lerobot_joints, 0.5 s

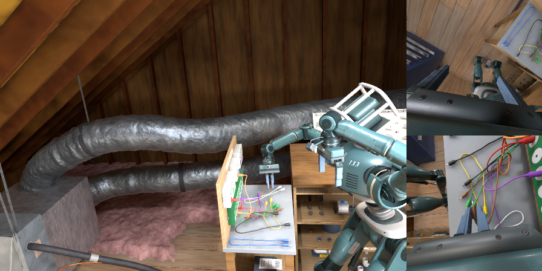R joints 88 90 -94 114 111 -68 -58, 372 -339 116, 11 46 -88, 97 -24 0, 12. L joints 160 48 -118 98 -43 110 -132, 331 250 448, 0 0 -100, 0 -100 0, 110. Torso joints 378. Base. Camera 886 1316 1038, -10 -94 -32, -98 14 -11
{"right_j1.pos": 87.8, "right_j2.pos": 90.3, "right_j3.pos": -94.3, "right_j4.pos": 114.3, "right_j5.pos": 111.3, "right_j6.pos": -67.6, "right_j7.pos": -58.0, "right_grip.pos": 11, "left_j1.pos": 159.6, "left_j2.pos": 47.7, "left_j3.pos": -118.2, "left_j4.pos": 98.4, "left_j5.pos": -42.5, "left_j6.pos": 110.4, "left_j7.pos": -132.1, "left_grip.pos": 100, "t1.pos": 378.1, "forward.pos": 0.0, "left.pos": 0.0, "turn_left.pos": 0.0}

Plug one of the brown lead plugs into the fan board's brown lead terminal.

{"right_j1.pos": 86.4, "right_j2.pos": 92.4, "right_j3.pos": -93.2, "right_j4.pos": 115.6, "right_j5.pos": 103.6, "right_j6.pos": -60.1, "right_j7.pos": -36.2, "right_grip.pos": 0, "left_j1.pos": 159.7, "left_j2.pos": 47.7, "left_j3.pos": -118.2, "left_j4.pos": 98.4, "left_j5.pos": -42.6, "left_j6.pos": 110.4, "left_j7.pos": -132.1, "left_grip.pos": 100, "t1.pos": 378.1, "forward.pos": 0.2, "left.pos": -0.1, "turn_left.pos": 0.0}
